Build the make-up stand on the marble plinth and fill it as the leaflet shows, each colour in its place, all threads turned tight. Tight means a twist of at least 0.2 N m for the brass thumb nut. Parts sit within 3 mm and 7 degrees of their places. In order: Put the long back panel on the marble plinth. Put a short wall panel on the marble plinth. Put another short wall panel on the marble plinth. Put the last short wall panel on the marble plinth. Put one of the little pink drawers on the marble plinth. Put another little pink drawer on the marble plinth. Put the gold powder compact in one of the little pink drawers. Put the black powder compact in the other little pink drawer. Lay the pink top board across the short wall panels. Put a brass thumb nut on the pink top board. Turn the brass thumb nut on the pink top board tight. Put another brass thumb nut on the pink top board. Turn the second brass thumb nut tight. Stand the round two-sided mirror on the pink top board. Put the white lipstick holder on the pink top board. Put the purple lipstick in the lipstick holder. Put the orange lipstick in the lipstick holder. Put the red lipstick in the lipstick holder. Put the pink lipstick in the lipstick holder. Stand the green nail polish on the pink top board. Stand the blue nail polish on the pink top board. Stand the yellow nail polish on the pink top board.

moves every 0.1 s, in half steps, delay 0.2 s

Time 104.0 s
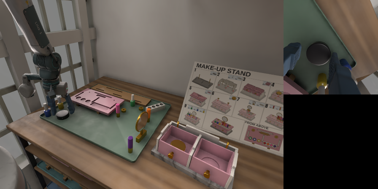C529 R404618401491600498402491483064e412469361

hold
hold
R500500498500500500460
R500500498500500500460
R500502498500500500460
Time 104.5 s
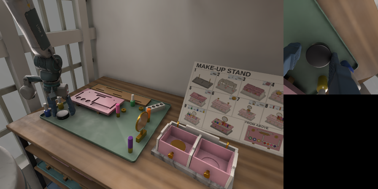C529 R405620401491600498402490483064e412470362

R501502496500498500460
R499502496500498500490
R498502498500500500490
R500502498500502500490
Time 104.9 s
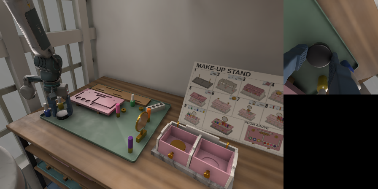C529 R405620402491600498402491483051e412470362

hold
hold
hold
hold
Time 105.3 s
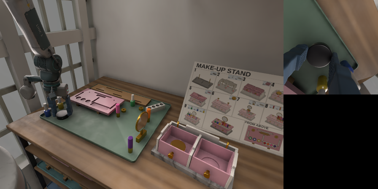C529 R405620401491600498402491483051e412470362

R501490496
R503478494
R513454484
R528438470
R553430451
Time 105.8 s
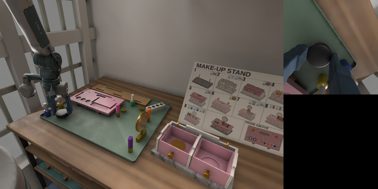C529 R405617401491600498402491483051e412468361

R575438432
R592452419
R600464416498502498500
R608476415498502498500
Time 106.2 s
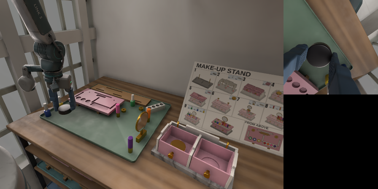C529 R417604390490600498402490483051e419456350

R611480420
R612484421498502498500
R616486426
R619488430498502498500
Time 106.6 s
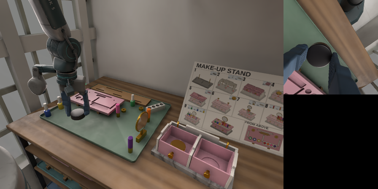C529 R438598374490599499402490484051e432448340

R620488434498502498500
R621490436
R624492440498502498500
R628494444
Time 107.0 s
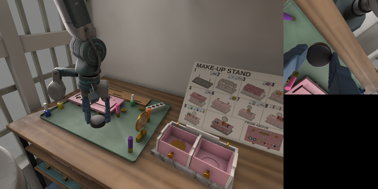C529 R461595361490599499402490486051e445445330

R627494448498502498500
R628494452
R631494456499502496500
R633496460
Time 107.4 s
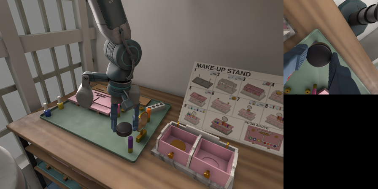C529 R486593350490599499401490487051e459445321

R634498464498502498500
R633500467498502498500
R635502471
R636504477499502496500
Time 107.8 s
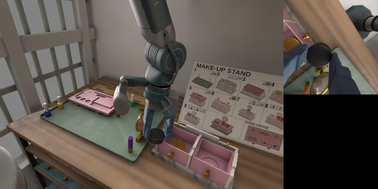C529 R513592342490599499401490488051e471450314

R635508480
R629514485498502498500
R618522487
R589524492
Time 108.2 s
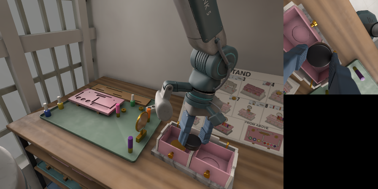C529 R537593338490600498401490489051e484459311

R557520496
R526512499
hold
hold
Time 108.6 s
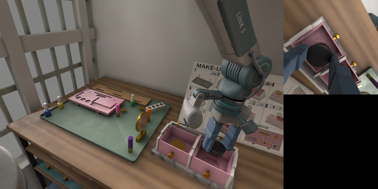C529 R556597336490600498401490490051e494471310

hold
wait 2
R496500502
R494500501
hold
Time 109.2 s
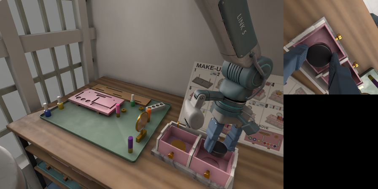C529 R557598336491600498401491490051e495472310

hold
hold
R498506500
R498514498
R498528498500502502500
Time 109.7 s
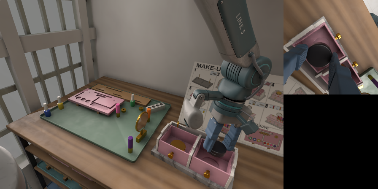C529 R556598336491600498401491490051e495471310

R498540498
R498552500
R496558500
R498552500
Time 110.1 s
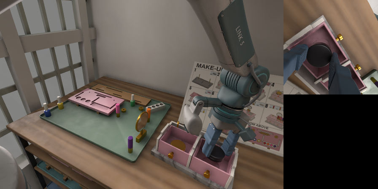C529 R557604336490599498401489491051e497475311

R498540500
R498526500
R498514500
hold
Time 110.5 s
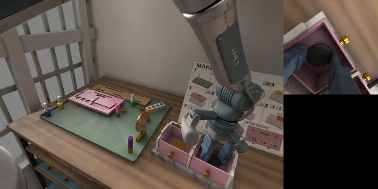C529 R556614336490599498401489491051e500482312

hold
hold
R496502500500500500510
R496502500500500500508
hold
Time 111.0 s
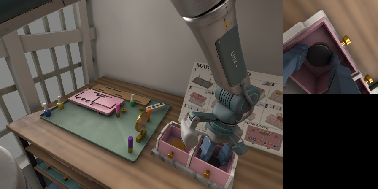C529 R557615336490599498401490491051e501483312

hold
R498494498
R496486498
R496468500
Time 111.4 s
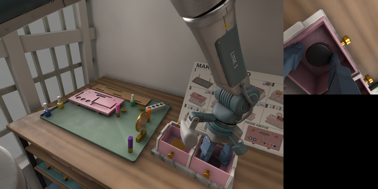C529 R556615336490599498401490491059e501483312

R494446499
R489428511500498500475
R481422526500494502500
R466434555500490504500
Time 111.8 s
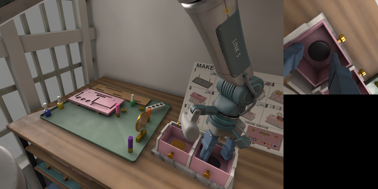C529 R556609336490599498401490491059e499478312

R450454583499484506500
R431474606499478508500
R422488612499476508500
R415494611498474508500
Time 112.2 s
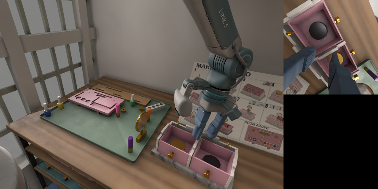C529 R549595349488599497402487482034e492471316

R410500607498474508500
R407502603498474508500
R404506599499474508500
R401506597499472508500
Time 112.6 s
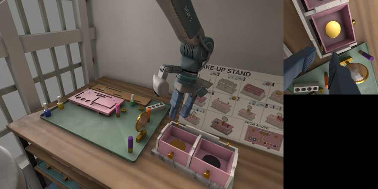C529 R532594371483598492408482465034e484471329

R397508595498472508500
R395510594498472508500
R395512588498472508500
R393512587496472507500
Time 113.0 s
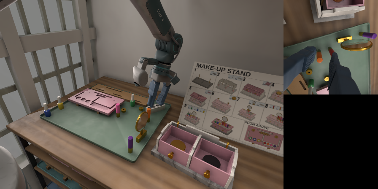C529 R512595391481597486418476448034e475474342

R392512587494472508500
R391514587495472509500
R393516584496472507500
R392518581496472507500
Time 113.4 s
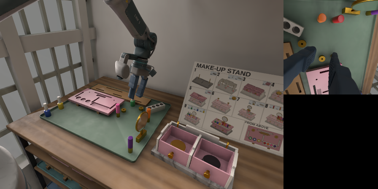C529 R491597409479595478431470434034e464481355

R393522581494472505500
R397528579494474505500
R404538576496476505500
R425540561498482504500
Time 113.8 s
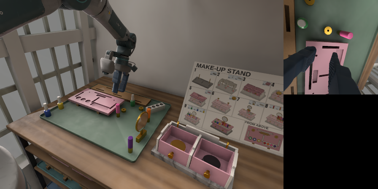C529 R469601427481593470447464423034e452494367

R450536541498488504500
R475524521499494503500
R490514507
hold
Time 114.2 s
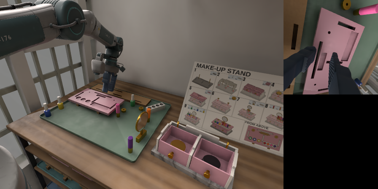C529 R456608438482592465457460419034e443514375

hold
hold
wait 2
R504500495
hold
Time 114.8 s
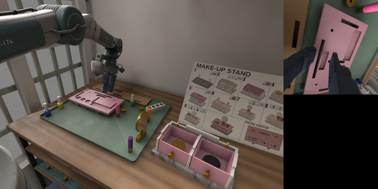C529 R455609439482592465457461419034e442517375

hold
hold
B500501500
B502508500
B504518500
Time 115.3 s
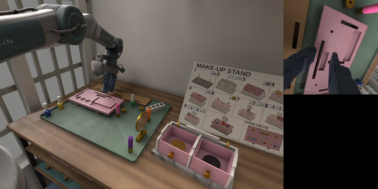C529 R456609439482592465457461419034e443517375

B505524500
B503518500
hold
hold
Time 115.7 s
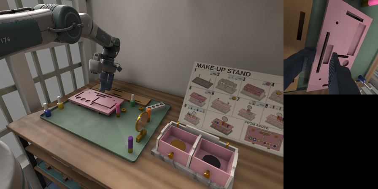C529 R450609444482592465457461419034e438517379

hold
hold
hold
hold
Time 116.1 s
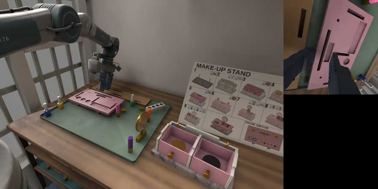C529 R450609444482592465457461419034e437517381

R499506498
R499510498
R499514498
R499512498
hold
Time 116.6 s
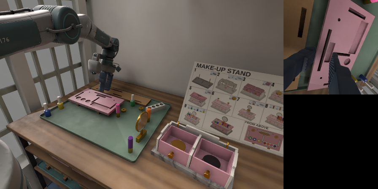C529 R450610444482592465457460419034e437518381

R499504498
hold
hold
hold
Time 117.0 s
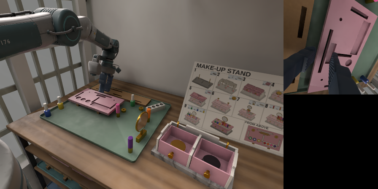C529 R449611444482592465457461419034e437520381

R500508496
R500516496
R499528494
R497532495
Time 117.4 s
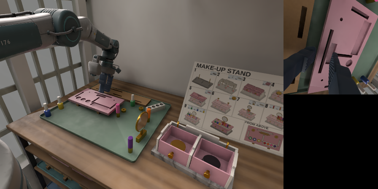C529 R449612444482592465457461419034e437520381

R496528493
R497520495
R500510496
hold
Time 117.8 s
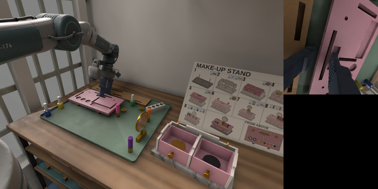C529 R449617443482592465457460419034e437523381

R501500497502500499466
hold
hold
hold
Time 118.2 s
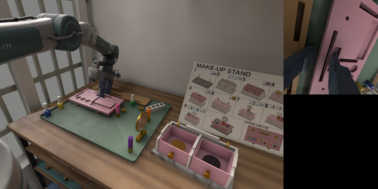C529 R449619443482592465457461419034e437523381

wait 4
R498502496
hold
hold
R498490496
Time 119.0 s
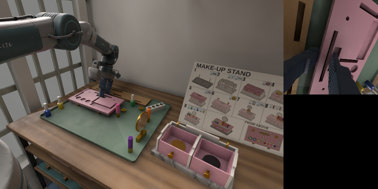C529 R449619443482592466457461418027e437523381

R499474494
R508442489
R519414481
R540398464498502501500
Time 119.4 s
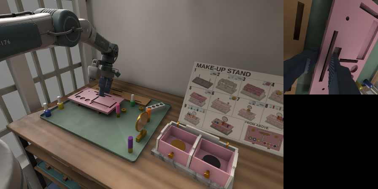C529 R449616443482592466457461418027e437520381

R558398447498502501500
R580414429498502501500
R592432418498502501500
R601452408498504501500
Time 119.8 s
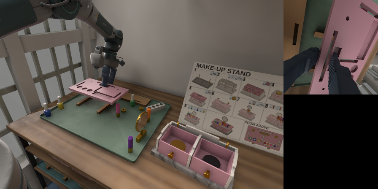C529 R458596435482592466457462418027e440500376

R604462406
R608472405497502499500
R607478405497504499500
R609484403
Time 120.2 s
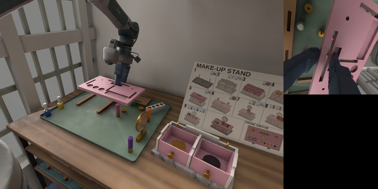C529 R478587417481592467455462419027e450484366

R609486404
R608490403497502499500
R608494403497504499500
R609498405
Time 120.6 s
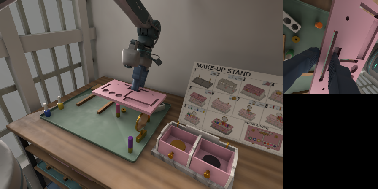C529 R500583399480592467454462420027e461477355

R609498405500504500500
R608500403
R607502403497504499500
R606506405
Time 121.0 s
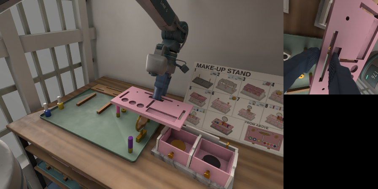C529 R522583379479592468452461421027e473476345

R608508405497502499500
R608512406499502498500
R607516407499504498500
R597528414
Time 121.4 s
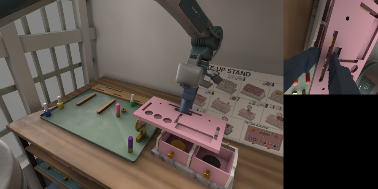C529 R541584362478592467451461423027e485482335

R587536422499502498500
R562536442
R538530463
R514516486499500498500
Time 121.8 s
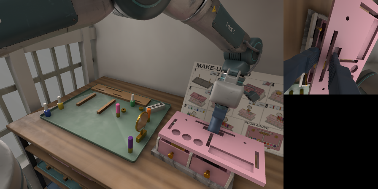C529 R563590343477592468449461424027e496494326

hold
hold
hold
hold
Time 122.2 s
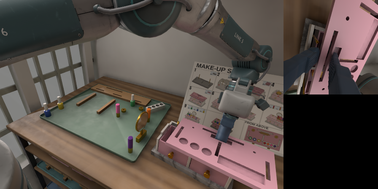C529 R566593340478592468448461424027e499500324

hold
R494500502
hold
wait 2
R493498507
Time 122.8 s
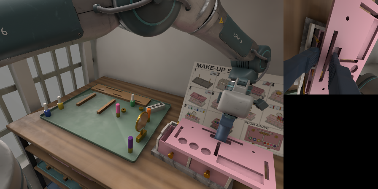C529 R566593340478592468448461424027e499500324

R488500518
R480500535
R476502547
R471502553
R471504551
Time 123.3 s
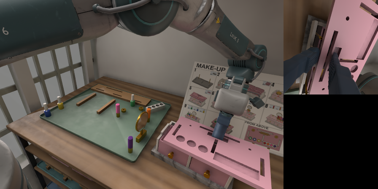C529 R565593344478592468448461424027e498500326

R475506541501502502500
R483510528
R490510514
R493508507
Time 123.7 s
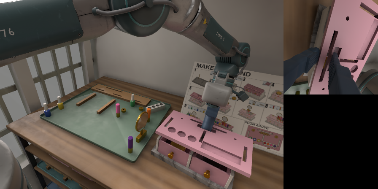C529 R560594354478592468448461424027e496502332

hold
hold
hold
hold
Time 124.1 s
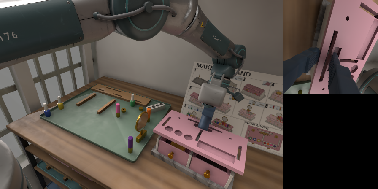C529 R559596356477592468448461424027e496503333

R496502498
R496504498
R497506499497500499500
R497504499
R497504499
R496502498
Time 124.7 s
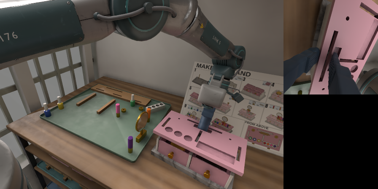C529 R559597356478592468448461424027e496503333

R496506498
R497508499
R497512499
R497510499
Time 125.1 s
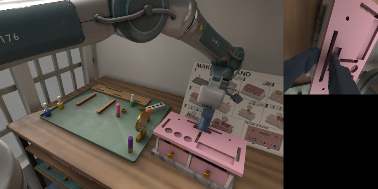C529 R558598356478592468448461424027e496504333

R497506499
R497504499
hold
hold
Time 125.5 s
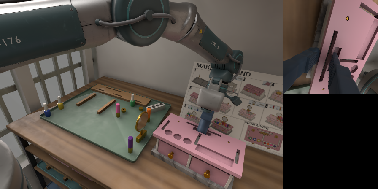C529 R558600356478592467448460424027e496506333

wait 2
R497504499
R497508499
R496512498500500500500
R496510498
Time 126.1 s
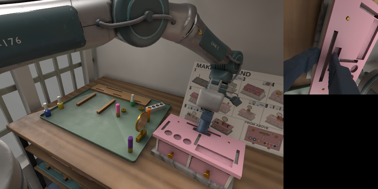C529 R559601356478592468448461424027e496506333

R496508498
R497504499
hold
hold
